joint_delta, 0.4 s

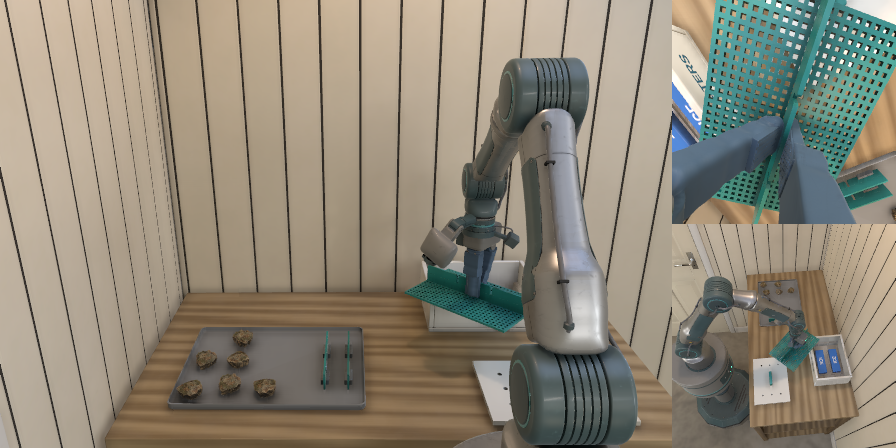R joints -21 28 103 1 50 -47, 532 190 168, -1 1 -100, -92 39 1, 3. Torso joints 216. Base. Camera -646 42 755, 87 35 -35, 37 -93 -2

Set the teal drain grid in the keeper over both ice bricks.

R545634251493609169497 B500500500
